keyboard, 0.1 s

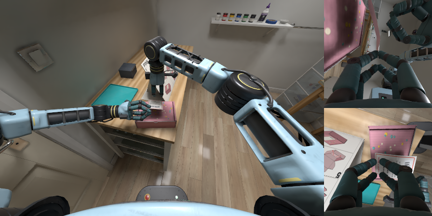R -21 384 422, 0 100 2, 1 2 -100, 5, tips 18 -10 131, 19 11 131, -19 10 131, -19 -10 131. L -64 400 322, 100 1 8, 0 -97 24, 0, tips 18 5 129, 19 -4 130, -19 -4 130, -19 5 131. Base. Head 0 50. Camera 548, 0 77 64, 100 0 0

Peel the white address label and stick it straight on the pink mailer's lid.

-
